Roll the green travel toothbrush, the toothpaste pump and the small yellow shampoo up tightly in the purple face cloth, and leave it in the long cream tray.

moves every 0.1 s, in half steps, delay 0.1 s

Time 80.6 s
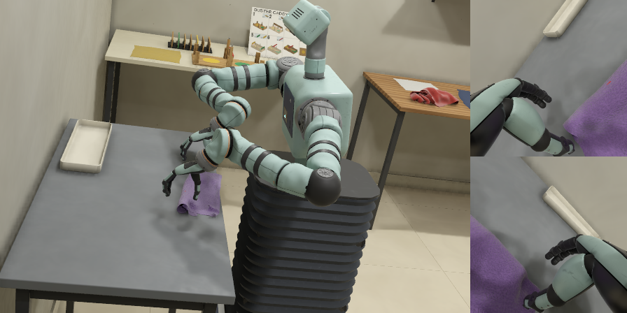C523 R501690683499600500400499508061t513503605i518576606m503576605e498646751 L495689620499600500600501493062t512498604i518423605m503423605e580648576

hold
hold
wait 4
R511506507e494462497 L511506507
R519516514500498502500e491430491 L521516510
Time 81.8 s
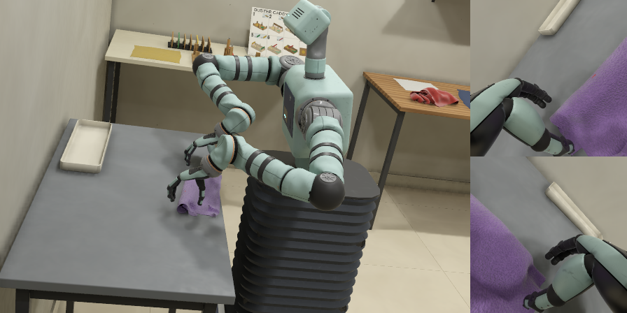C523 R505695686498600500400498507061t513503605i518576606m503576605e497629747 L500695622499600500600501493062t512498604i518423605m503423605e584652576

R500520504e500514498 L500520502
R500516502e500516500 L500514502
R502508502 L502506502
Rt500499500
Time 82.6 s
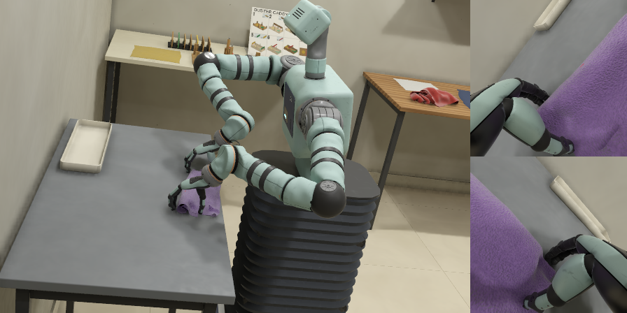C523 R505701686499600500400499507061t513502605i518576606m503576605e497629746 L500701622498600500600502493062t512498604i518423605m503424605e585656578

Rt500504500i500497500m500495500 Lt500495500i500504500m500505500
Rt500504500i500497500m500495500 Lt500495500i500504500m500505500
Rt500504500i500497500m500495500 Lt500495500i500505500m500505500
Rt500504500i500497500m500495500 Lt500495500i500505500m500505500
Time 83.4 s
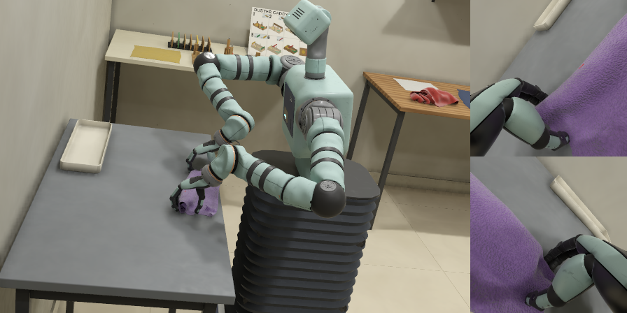C523 R505701686499600500400499507047t512507605i518568606m503564605e497629746 L500701622499600500600501493040t512488604i517434605m503436605e585656578

Rt500505500i500495500m500495500 Lt500496500i500505500m500505500
Rt500505500i500494500m500495500 Lt500496500i500505500m500505500
Rt500505500i500494500m500495500 Lt500496500i500506500m500505500
Rt501505500i500493500m500495500 Lt500496500i500506500m500505500
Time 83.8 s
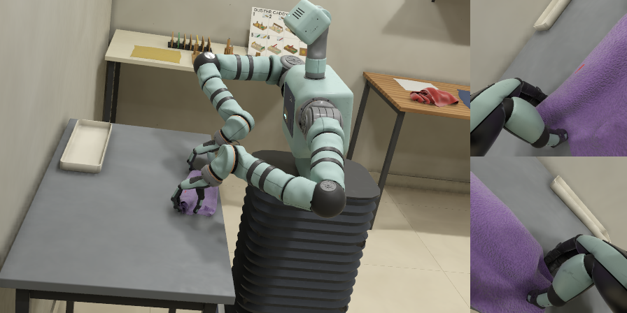C523 R505701686499600500400499507038t512510604i518563606m503558605e497629746 L500701622499600500600501493030t512484604i517440605m504442605e585656578

Rt501505500i500493500m500495500 Lt500496500i500506500m500505500
Rt501506500i500493500m500495500 Lt500495500i500506500m500505500
Rt500506500i500493500m500495500 Lt500495500i500506500m500505500
Rt500506500i500493499m500495500 Lt500495500i500506500m500505500
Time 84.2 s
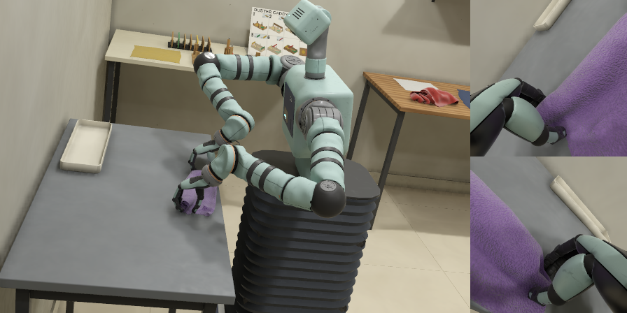C523 R505701686499600500400499507028t512513604i518555606m504552605e497629746 L500701622499600500600501493020t512480604i517447606m504448605e585656578

Rt500506500i500493499m500495500 Lt500495500i500506500m500505500
Rt500506500i500493500m500495500 Lt500495500i500507500m500505500
Rt500506500i500495500m500495500 Lt500495500i500507499m500505500
Rt500506500i500494500m500495500 Lt500495500i500508498m500505500
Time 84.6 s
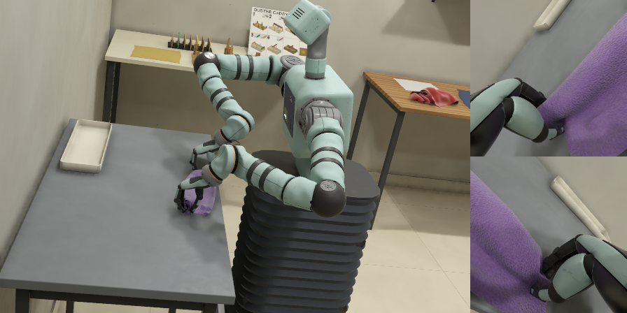C523 R505701686499600500400499507016t512518605i518547606m504546605e497629746 L500701622499600500600501493008t513475605i517453606m504454605e585656578

Rt500507500i500493499m500494500 Lt500494500m500505500
Rt500507500m500494500 Lt500494500m500505500
Rt500507500 Lt500493500i500504499m500505500
Rt500508499i500497499 Lt501491497i499505498m500503498
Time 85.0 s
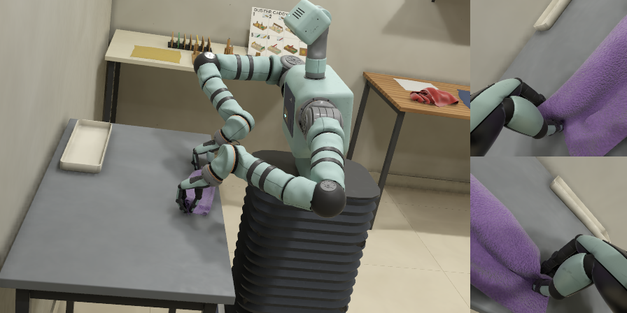C523 R505701686499600500400499507004t512524605i518541605m503540606e497629746 L500701622498600500600502493001t512472605i518458605m503458606e585656578

Rt501509498i499496498m500497498 Lt502480493i498513495m501507496
Rt502519494i498489495m501494496 L500500502t503470486i497520490m501511493
Rt503528488i497483491m501491494 Lt504468485i497520490m501512494
Rt504530487i497481490m501490494
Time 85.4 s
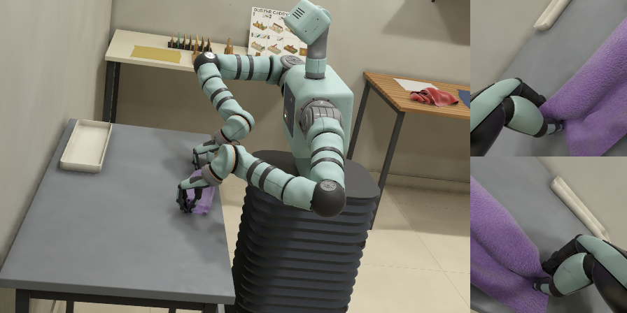C523 R505700686499600500400499507001t512525605i518540605m503539606e497629746 L500701622498600500600502493000t513471606i519460605m504459606e585656578

hold
hold
hold
hold
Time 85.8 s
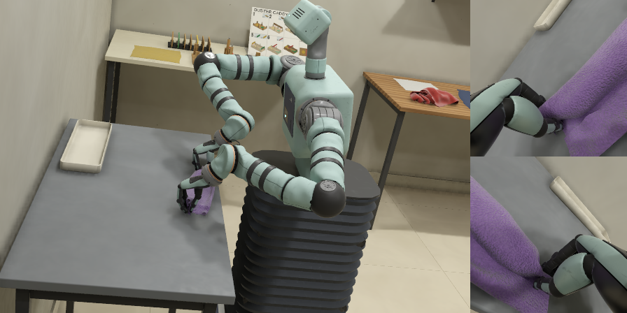C523 R505700686499600500400499507000t512526605i518539604m504539606e497629746 L500701622498600500600502493000t513471605i518460605m504460606e585656578

hold
hold
hold
Rt504530487
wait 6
R500496502 L502494502
R500488502 L500486502
R500476502 L500474502
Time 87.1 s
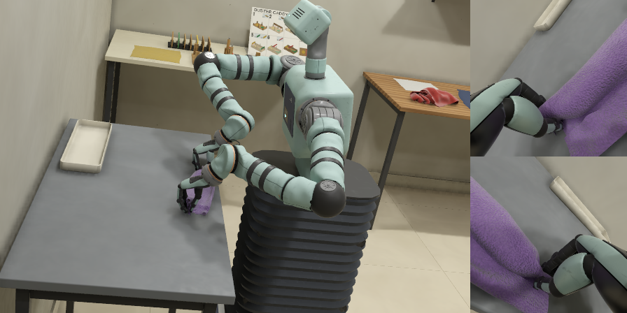C523 R505700686499600500400499507000t512526605i518539604m504539606e497629746 L500700622499600500600502493000t513471605i518459605m504460606e585656577

R500464502t504529487 L500462500
R498450502 L498450500
R494440503 L494440503
R488436501 L486434501
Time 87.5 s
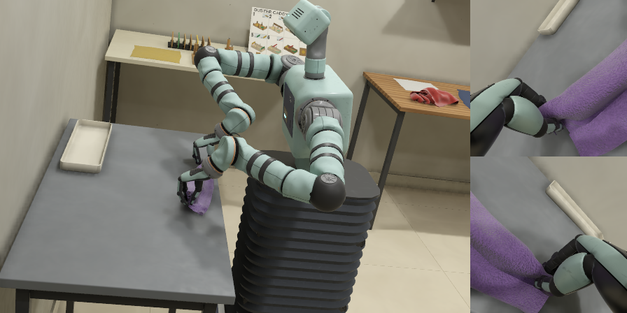C523 R504693686499600500400499507000t512528605i518538604m504538605e497623746 L499693622498600500600502493000t513471605i518459605m504460606e584650576

R480434500e500468518 L480434500
R472434499 L472434499
R468436499 L468436499
R474446500 L474446498
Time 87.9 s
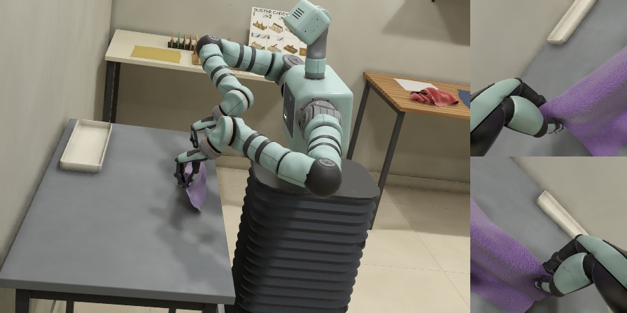C523 R500679685499600500400499507000t512528605i518538604m504538605e498615750 L495679621499600500600501493000t513471605i518459605m503460606e578640575

R482460500 L482458500
R492478501 L492476501
R498490502
L502496502
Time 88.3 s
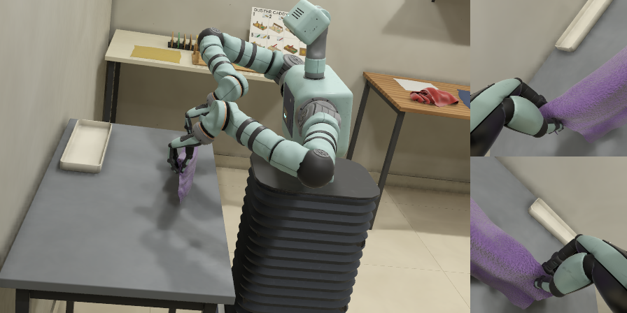C523 R495671685499600500400499507000t512528605i518538604m504538605e498610753 L490671621499600500600501493000t513471605i518459605m503460606e573636575

Le498512500
hold
hold
hold
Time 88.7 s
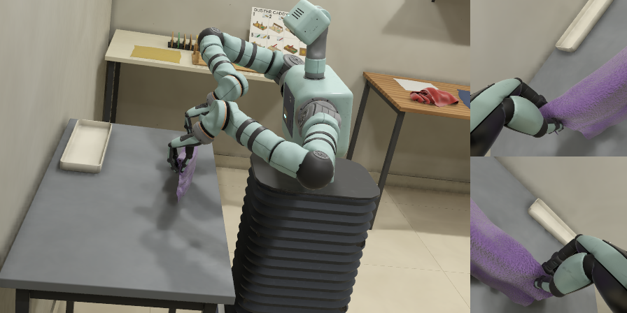C523 R495671685499600500400499507000t512528605i518538604m504538605e498610753 L490671621498600500600502493000t513471605i518459605m503460606e573637575

hold
hold
R502498504 L500496504
hold
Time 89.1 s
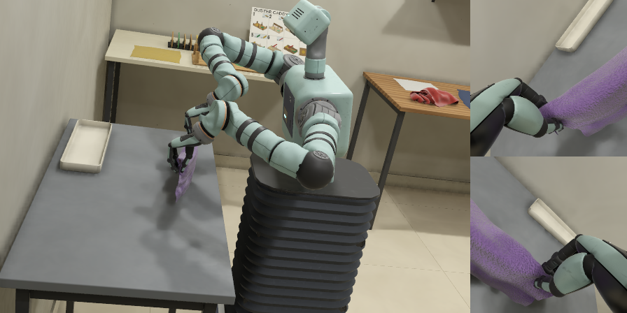C523 R495671685499600500400499507000t512528605i518538604m504538605e498610753 L490671621498600500600502493000t513471605i518459605m503460606e573638575

hold
hold
hold
hold
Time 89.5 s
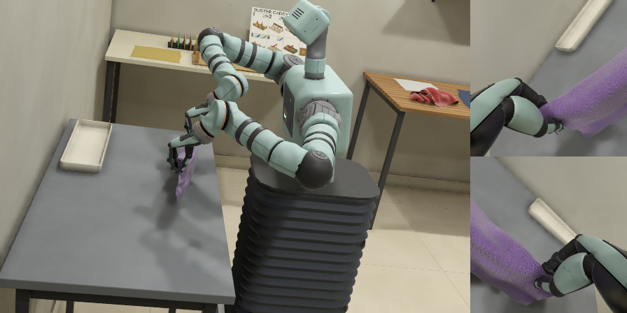C523 R495671685499600500400499507000t512528605i518538604m504538605e498610753 L490671621499600500600502493000t513471605i518459605m503460606e573638575

hold
hold
hold
hold
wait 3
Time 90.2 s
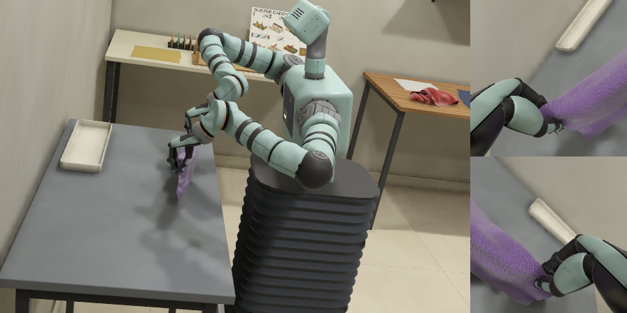C523 R495671685499600500400499507000t512528605i518538604m504538605e498610753 L490671621498600500600502493000t513471605i518459605m503460606e573638575

hold
R482494518500498502500 L485494515500498502500
R457490532498496504500 L465492531500496504500
R434490548499496506500e484532570 L444488549499496506500
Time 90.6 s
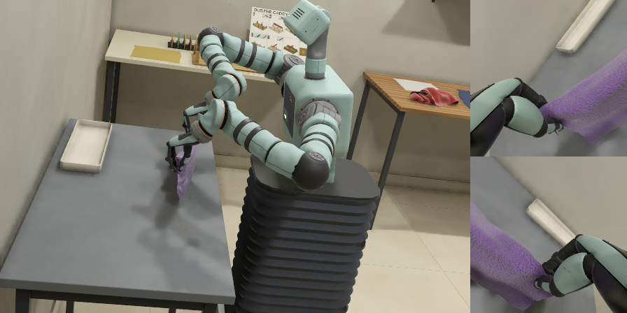C523 R492670687498600500400497506000t512528605i518538604m504538605e497610755 L487671623498600500600502494000t513471605i518459605m503460606e571639576

R419488560501494508500 L431486560499494508500
R411488562501494508500 L425484563499494510500
R413486562499494510500 L427484561499494510500
R415484560499494510500 L429484561501494510500
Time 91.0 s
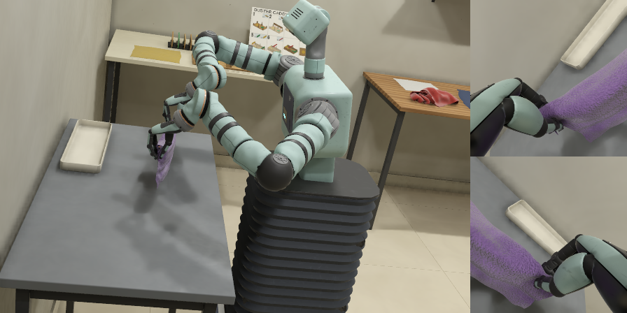C523 R473669700493600500400493502000t512528605i518538604m504538605e495617772 L472668636492600499600508498000t513471605i518459605m503460606e551646582

R417486560499494510500 L429484561501494512500
R415488562499494510500 L427486561499494512500
R413486562499494510500 L427486563499494510500
R413486560499494510500 L427486561499494510500
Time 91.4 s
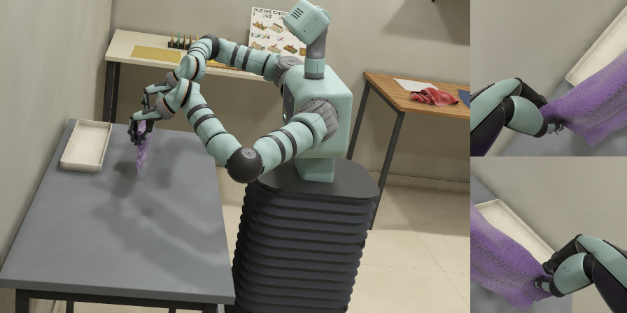C523 R454666713486599499401486497000t512528605i518538604m504538605e497623787 L455666649486599499599514502000t513471605i518459605m503460606e533650595

R413486560499494510500 L427486561501494510500
R415486560499496510500 L429486559501494510500
R415486558499496510500 L429486559501494512500
R413486556499494510500 L427488557501494512500
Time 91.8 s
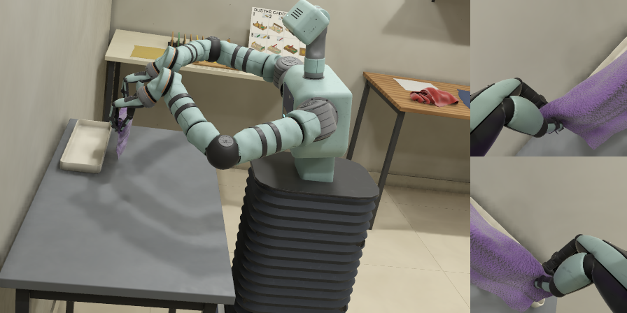C523 R434664726480598499402479493000t512528605i518538604m504538605e500626796 L439663662480598498598520507000t513471605i518459605m503460606e520650611

R414486552499494510500 L426488551499496512500
R415492532497496512500 L422494531499496514500
R415498510497498516500 L419500509499498516500
R417500493498500518500 L417504493500500518500
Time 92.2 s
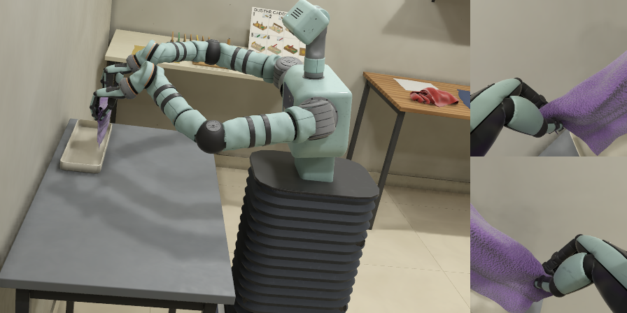C523 R414662736473596497404472490000t512528605i518538604m504538605e500629796 L421662672473596497596528510000t513471605i518459605m504461606e511647627

R421504487498500518500 L421506487500500518500
R428510486497500516500e484514431 L428512486499500516500
R439516487497500514500 L437520488499500516500
R455522490497500512500 L455524490499500512500
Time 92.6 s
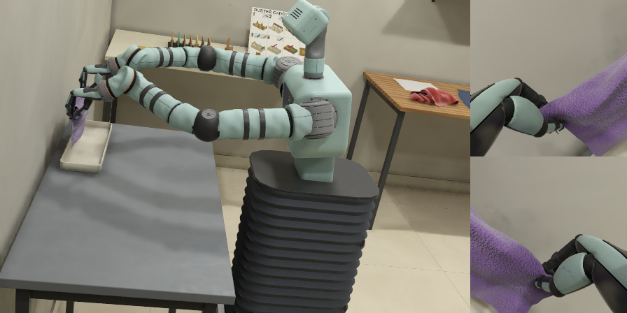C523 R396665735462593496408462490000t512528605i518538604m504538605e496633784 L403664671462593496592538509000t513471605i518459605m504461606e507643638

R477528492 L477530492
R502528496500500500500 L502532496
R524528498502500496500 L524532498502500496500
R536528501501500492500 L536532499501500490500
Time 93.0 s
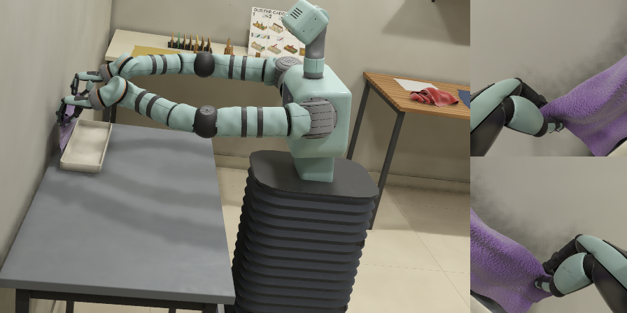C523 R392672734460592496409460490000t512528605i518538604m504538605e495636776 L399671670460591496591540509000t514471605i518459605m504462606e506643645

R542530502501500488500 L542532500501498488500
R543536504501500486500 L544536502503500488500
R542538502501500486500 L543538504503500486500
R542538502501500484500 L540538502503500484500e507516487
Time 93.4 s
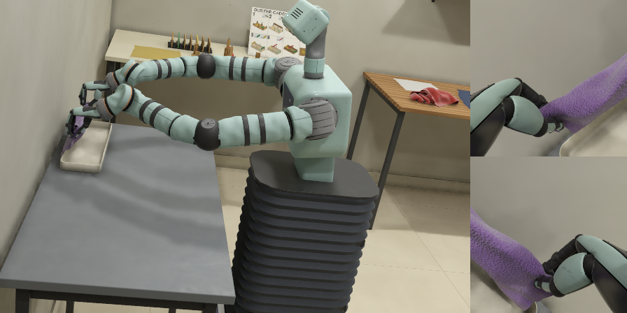C523 R400680735468595497406468490000t512528605i518538604m504538605e496639783 L407680671468595497594532510000t514471605i518459605m504462606e509650639

R541536504503500484500 L540538502503500484500
R539534505502500482500 L538536503502500482500
R534532503502500482500 L534534503502500482500
R526532502501500484500e499504494 L526532502503500484500
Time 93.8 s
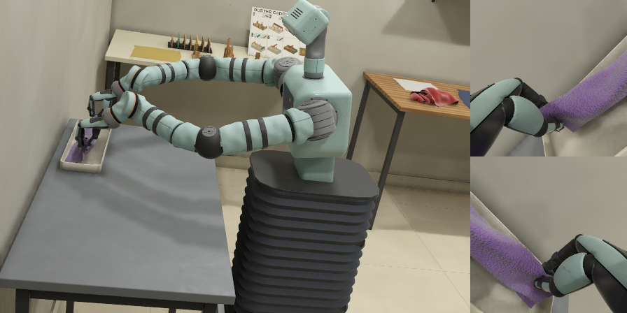C523 R409689736480598498402480490000t512528605i518538604m504538605e497642787 L415689672480598498597520510000t514471605i518459605m504462606e511654635

R518530500501500488500 L518528500501500488500
R510526501501500492500 L512526501501500490500
R508524501501500492500 L508526499501500492500
R506520501 L506520499
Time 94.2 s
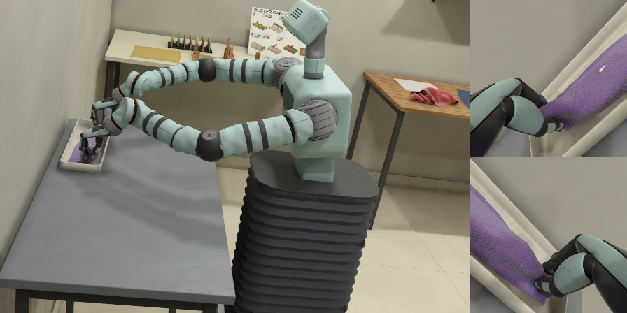C523 R412696736489599499401489490000t512528605i518538604m504538605e498643786 L419696672489599499599511510000t514471605i518459605m504462606e511657636

R506514499500500496500t503528488 L506512499500500498500i497519490m501509494
R504506498t502520492i499491495m500498497 L504504500500500498500t501478491i498511495m500502497
R502502498t501504498i500507500m499513501 L500500500t500495497i500495499m500487501
R500502500t501493500i501517502m500520500 Lt499509499i500485501m500480500
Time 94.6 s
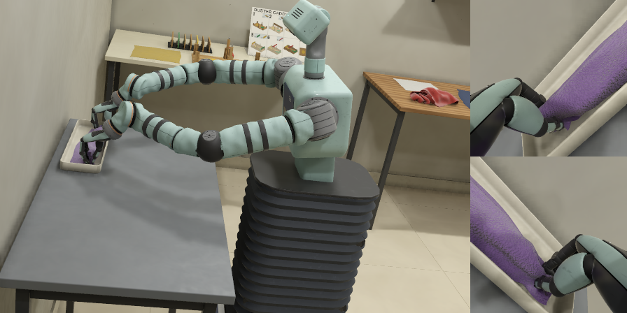C523 R412699736492600498401491490000t511528604i516540604m503539605e497645785 L419699672491600499599509510000t514470605i519459605m503461605e511657637

R498500500t502490500i502519501m500518500 L498498500t498511499i499483501m501482500
R498496498t501488501i502518500m501512500 L498496500t499513500i498484500m500488499
R500492498t500493501i501508500 Lt499506500i499493499m500495500
R504482500t500496500i500502500 L504482500t500502500m500499500
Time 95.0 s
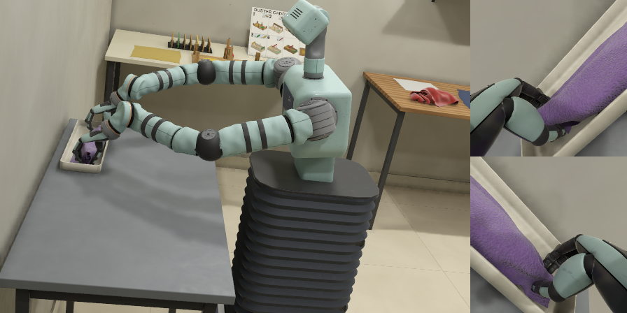C523 R411699736492600499401492490026t513520604i518559605m503558605e497645784 L418699672491600499599509510025t513480604i518442606m504441605e511657638

R504470500t500499500 L504470500
R504458500t500501500 L504458500
R506450497i500499500 L506448501502500502500
R511450487492498503500 L507450515509500505500
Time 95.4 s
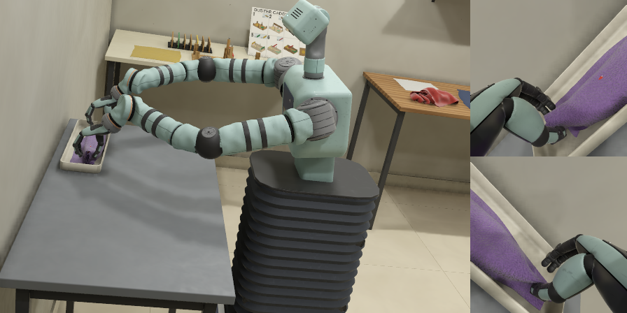C523 R411693736491600499401491490028t513518605i518559605m504559605e497643785 L418693672491600499599509510027t513481604i518441605m504441605e510655638

R514458475484498505500t500503500i500497500m500497500 L507460532513502509500t500497500i500501500m500503500
R515474469483498508500t500506500i500495500m500495500 L505474538515504511500t500495500i500503500m500505500
R513488463481498508500i500495500m500494500 L506486540517504511500
R511494463481496508500t500505500i500494500m500494500 L504494540517502511500t500496500i500504500m500505500e502508504
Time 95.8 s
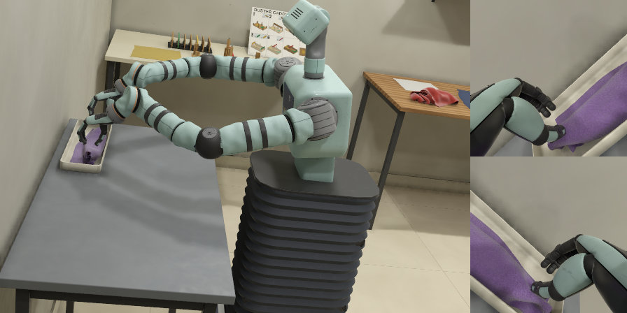C523 R414686730487598488402486490021t513522605i518556606m504556606e498641788 L419686679485598509598515510021t513478604i517442605m504444605e511655636

R513498463482496506500t500504500i500494500m500494500 L503498536517502511500t500497500i500503500m500505500
R511498469484498505500t500505500i500494500m500494500 L503498530515502509500t500497500i500504500m500505500
R508496477488498505500t500505500i500494500m500494500 L504498524511502507500t500497500i500504500m500505500
R507498487494498503500t500505500i500494500m500494500 Lt500497500m500505500
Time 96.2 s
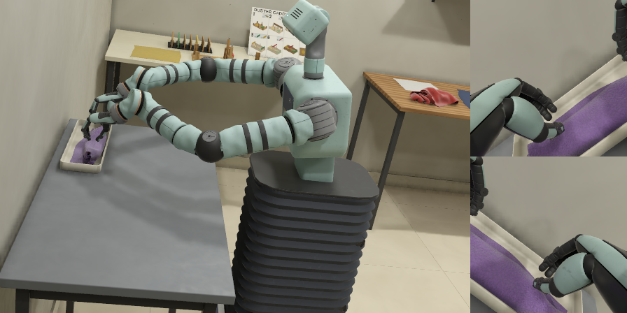C523 R415685722483595476403480490009t513528605i518549606m504549606e498644788 L419686687478595520597520511013t513474604i517446605m504450605e511657636

Rt500505500i500494500m500494500e497496494 Lt500496500i500504500m500505500
Rt499505500i500495500 Li500504500m500505500
Rt499505499m500497499 Lt500496500i500504500m500505500
Rt500504499i500496499m500498499 Lt500496500i500504500
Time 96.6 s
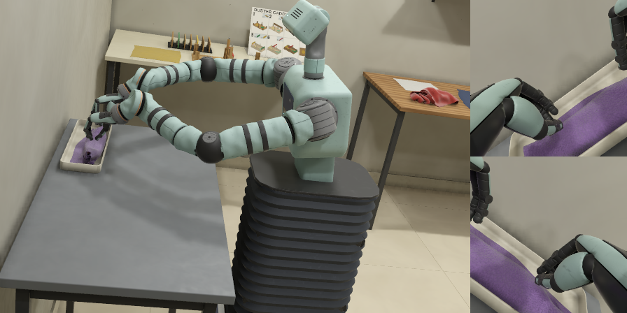C523 R415686721483595474403479489000t513533605i518543606m504543606e498644788 L419686688477595522597521510004t513470604i517451605m504456605e512658637

Rt501512496i499491497m500495498 Lt500496500i500504500
Rt502513495i499490496m500495498 Lt500496500i500504500
R504496498t501504498i499496498m500498499 L504496498t500496500i500504500
Rt501503499i499498499m500500499 Lt500497499i500502499m500501499
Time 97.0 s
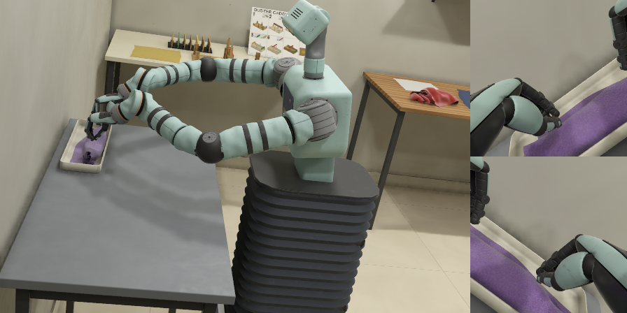C523 R415686721483595474403479489000t512536604i518541605m504540605e498644788 L419685688477595522597521510000t513466604i518455605m504458605e512658637

Ri499497499 Lt501489496i500507497m500504498
R502496500 Lt502480491i499513494m500507496
Rm500499500 Lt501487495i499508497m500504498
R506502501499502506500 L504502500501500506500t500497499i499503499m501500500
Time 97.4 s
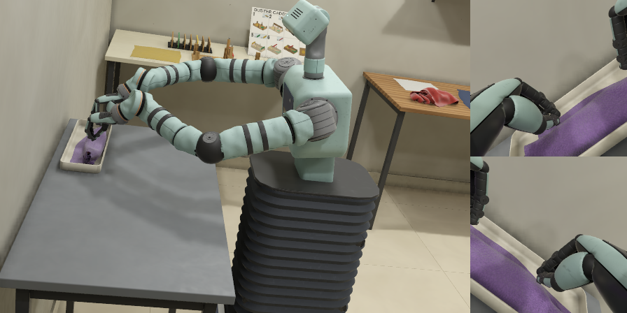C523 R415686721483595474403479489000t512535604i518542606m504541604e498644788 L419685688477595522597521510000t513462603i519457605m503461604e512658636

R512514503498502518500t501503499i500497499 L508514501500500518500t500501500i499501500m501499501
R516522505496500524500 L512526503496500526500
R516524505496500526500 L512530505497502528500i500501499
R510524503496500522500i500498499 L509528505498502520500m500501499
